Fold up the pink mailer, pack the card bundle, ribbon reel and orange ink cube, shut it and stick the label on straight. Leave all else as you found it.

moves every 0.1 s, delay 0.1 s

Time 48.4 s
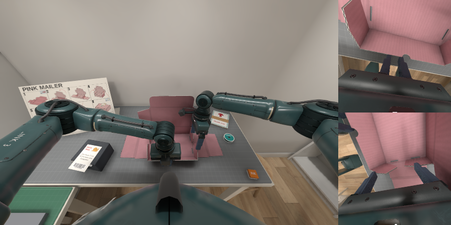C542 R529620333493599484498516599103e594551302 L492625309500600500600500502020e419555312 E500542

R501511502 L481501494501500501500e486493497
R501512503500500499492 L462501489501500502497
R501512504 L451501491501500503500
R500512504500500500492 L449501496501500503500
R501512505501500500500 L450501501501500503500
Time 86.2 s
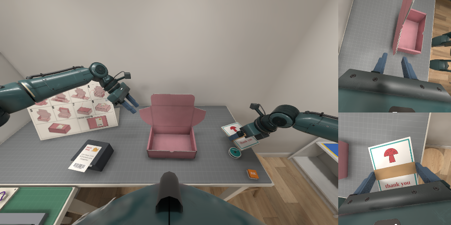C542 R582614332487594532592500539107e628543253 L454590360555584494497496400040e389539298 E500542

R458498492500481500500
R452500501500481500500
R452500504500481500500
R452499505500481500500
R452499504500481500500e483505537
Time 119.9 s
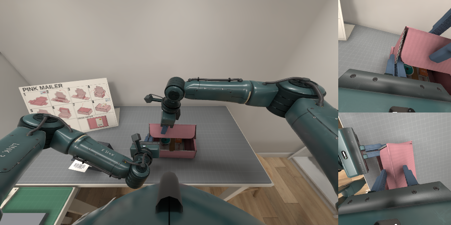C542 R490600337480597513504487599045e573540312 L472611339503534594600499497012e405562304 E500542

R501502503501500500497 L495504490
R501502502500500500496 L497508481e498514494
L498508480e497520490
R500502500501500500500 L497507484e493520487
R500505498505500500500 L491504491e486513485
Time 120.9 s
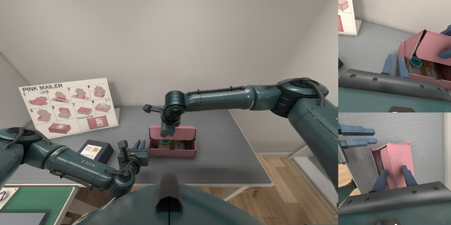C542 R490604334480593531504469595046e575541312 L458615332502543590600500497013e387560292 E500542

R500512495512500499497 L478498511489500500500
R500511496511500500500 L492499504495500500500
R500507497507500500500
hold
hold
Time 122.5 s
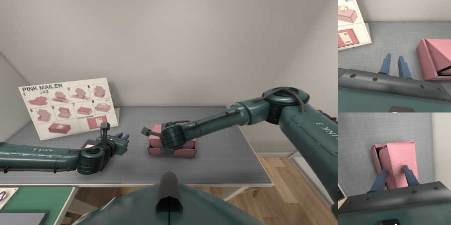C542 R490613329482587546504454589048e572545312 L438612338507556583595523477021e370547275 E500542

R500503496481500501500 L474497496500513514500e483493463
R500503496481500501503 L474497495500513514505e485497460
R500505495481500501500 L474496494500513514500
R500506495482500502508 L475496493500513515500
R500510494483500502500 L475497492499513515500
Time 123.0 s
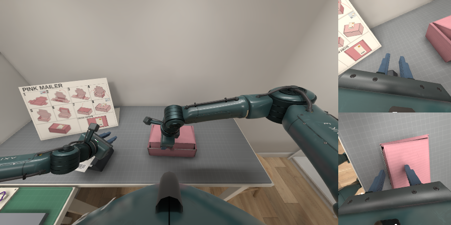C542 R490614327480597515504485599062e574546311 L424610335511559580578545456026e362543255 E500542

R500513493484500501503 L476497492500513515504
R500516494488500500500 L476497491500513515500
R500515496493500500500 L477497490500513515503
R500510497496500500500 L477496490500513515500
R501502500498500500492 L478497489500513514500
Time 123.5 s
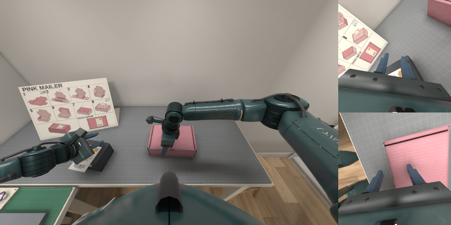C542 R490620325479598498505503600066e573551311 L412608330513563577551562440033e360541237 E500542

R506487511e503489501 L479498489500513515500
R512474525500500500485e503490501 L480497489500513515505e502491479
R516473540501500503500e512488498 L481497489500513515500
R519485547501500506492e514495496 L481497489500513515500
R521491552502500508500e512500496 L480497491500513515500
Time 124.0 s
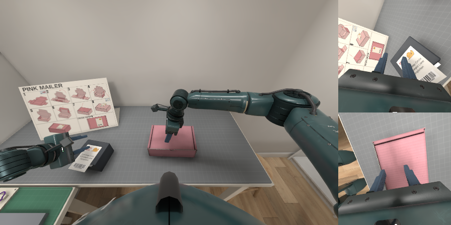C542 R495612337476597498504503600046e576547311 L402607324514566573522570432038e361538227 E500542

R521492552502500508492e508503497 L477497492499513515500
R521492552502500508500e502504499 L474498493499513514500
R520493552502500508492e496505501 L473498494500512513500
R520493551502500508500 L483498496500507508500
R519493547502500507500 L494499499
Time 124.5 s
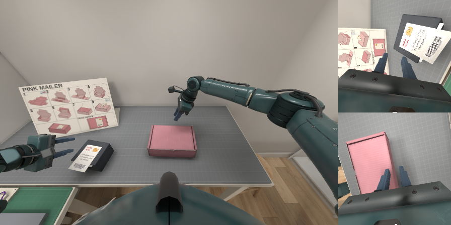C542 R507608367461592501504501600026e577549310 L389605320513571569488571430038e363527221 E500542

R513495530
R504499511501500501500
R499500501
R500500500 L500500499
B499499500
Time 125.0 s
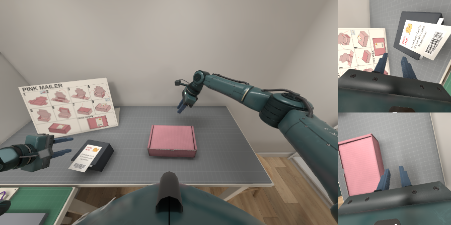C542 R511607374458591502504500600026e574550311 L389605320513571569488571430038e363527221 E500542

B491497500
B477492500
B462487500
B452483500
B450482500
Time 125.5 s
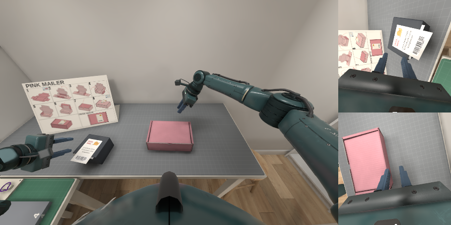C542 R511607374458591502504500600026e573550313 L389605320513571569488570430038e362527224 E500542

B456484500
B469488500
B485494500
hold
hold
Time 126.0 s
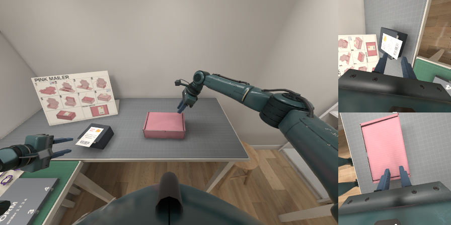C542 R511606375458591502504499600026e574550311 L389605320513571570487571430038e363527222 E500542

hold
hold
hold
hold
L501512510
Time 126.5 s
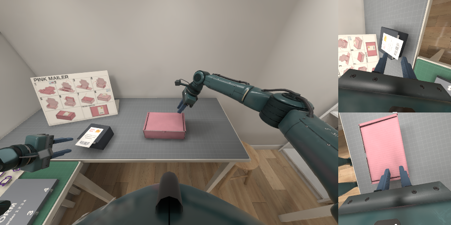C542 R511607374458591502504500600026e574550311 L389605320513571569488571430038e363527221 E500542

L502522518500501500500
L502523518
L502518512
L502514510
L502512509
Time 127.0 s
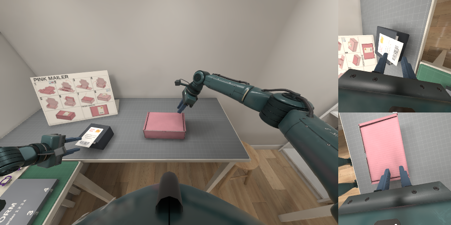C542 R511607374458591502504500600026e574550311 L390615327514571569487571430038e361534230 E500542

L502509511
L502505513500500500489
L501499507
L500493500500500500479
L500492496
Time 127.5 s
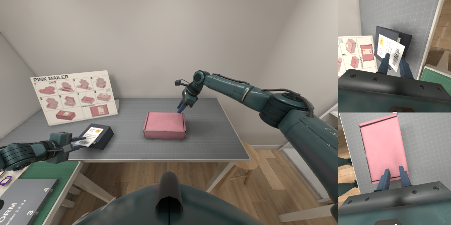C542 R511607374458591502504500600026e574550311 L391616332514571569487571430018e361537235 E500542

L499494496500500501482
L498493495
L499491495
L499494494
L500495498
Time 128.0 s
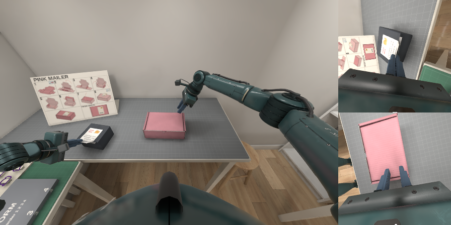C542 R511607374458591502504500600026e574550311 L390613329513571569486571431000e361535232 E500542

L500489499
L500479498
L499471496
L499466494e504488482
L499462495e505487481
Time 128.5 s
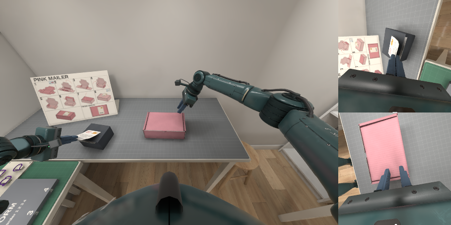C542 R511607374458591502504500600026e574550311 L390601328513571569486570430000e362530226 E500542

L502460497e505489483
L520474504
L539491512
L549502518
L549503521
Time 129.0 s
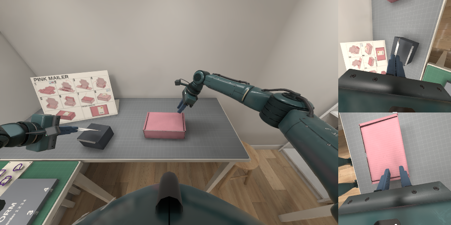C542 R511606374458591502504500600026e574550311 L400590330513571569486570430000e362530226 E500542

L549502522
L548501521501499499500
L549501520501498499500
L549502518501498500500e512524556
L550502515501498500500e518524556
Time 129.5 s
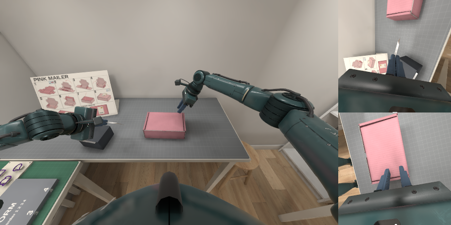C542 R511606374458591502504500600026e574550311 L429592342512570570488571431000e363547258 E500542

L551502514502497500500e524524556
L550503514501497500500
L550501516501498500500
L549502518501498499500
L550502518501497499500
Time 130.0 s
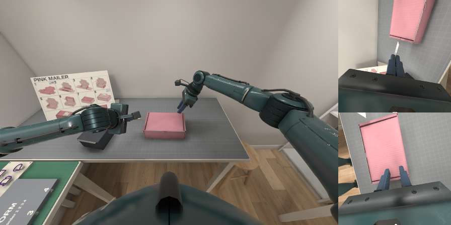C542 R511607374458591502504500600026e574550311 L455593350509568572492573432000e380559285 E500542

L550502518501497500500
L550501518501498500500
L549501518502498500500
L549502517502498500500e549505527
L549502517501498500500e550501524
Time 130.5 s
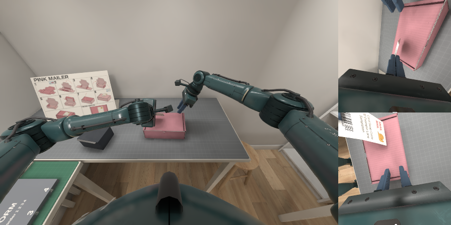C542 R511607374458591502504500600026e574550311 L479594359505567574495574433000e401564301 E500542

L546501516501498499500
L529500510
L511501503
L500500500500500500500
hold
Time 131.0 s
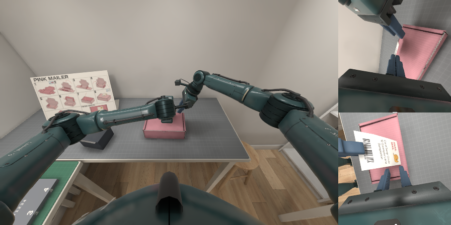C542 R511606374458591502504500600026e574550311 L494594364504566575497575434000e419565309 E500542

L500500500
hold
hold
hold
L499501501
hold
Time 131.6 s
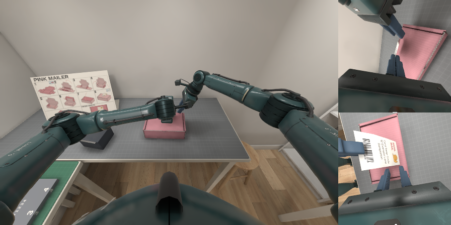C542 R511607374458591502504500600026e574550311 L494594364504566575497575434000e419565308 E500542

hold
hold
L497508499
L495516498500499500500
L496519498
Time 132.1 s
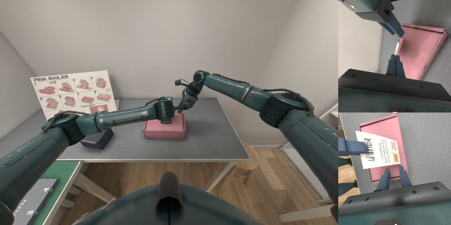C542 R511607374458591502504500600026e574550311 L493597364504566575497575434000e419565308 E500542

L499517498
L500516496
L500515493
L499514492
R498501500 L499513492
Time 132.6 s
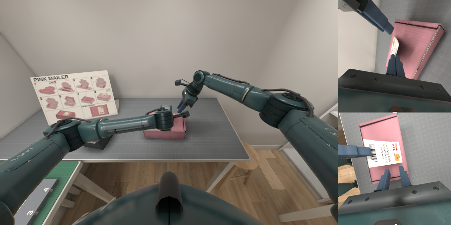C542 R511607374458591502504500600026e574550311 L493606362503566575497575434000e418571306 E500542

R487505500501500500500 L500514493
R476510501 L500515493
R470513501502500500500 L500515494
R470514501502501500500 L499514495
R477518501 L500509496
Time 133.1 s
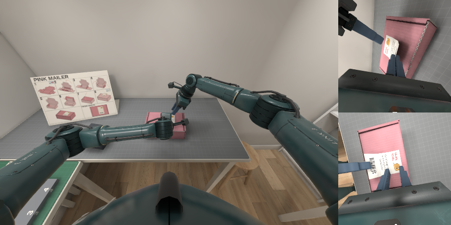C542 R501611375458591504504498600026e568552312 L492613359503566575497575434000e417574304 E500542

R484522501
R493520502501500500500
R498516501 L500500500500500500512
R500508501 L500498503
L501497506500500500520
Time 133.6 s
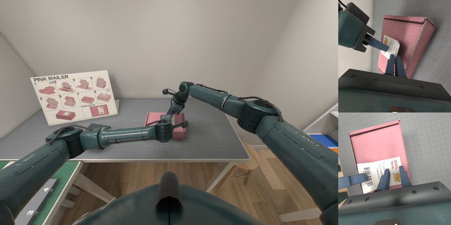C542 R495619376458590505505496600026e560557312 L492614358503566575497575434009e417575303 E500542

R500504500 L501496507
L501496506500500500507
L500497499
R500502499 L499499491500500500504
R500494497 L499501484e495501498
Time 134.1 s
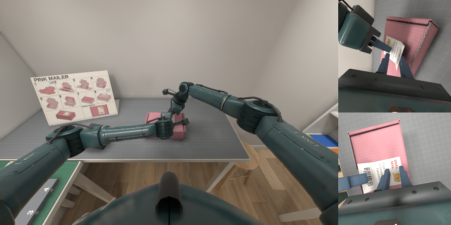C542 R495619376458590505505496600026e560557312 L492613358503566575497575434032e417575304 E500542

R500486494 L496500483e493500498
R499484486e517489500 L480494485e478496494
R499491478e522491498 L461489489500500500504e462491488
R499498473 L453486498497500500500e456484487
R499502473 L455485506493500501515
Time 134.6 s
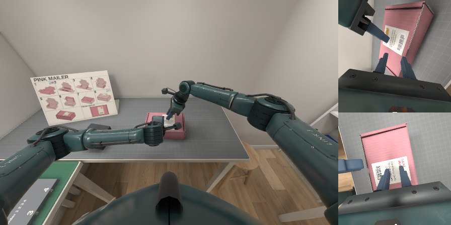C542 R495615367458591505505496600026e570554311 L479609352503567574497574433036e404571299 E500542

R500509479 L462484512490500501500
R500515486 L467484514490500500521
R500516493 L468484516490500500500
R500511498 L468485516489500501520
R500506500 L468484516489500501500
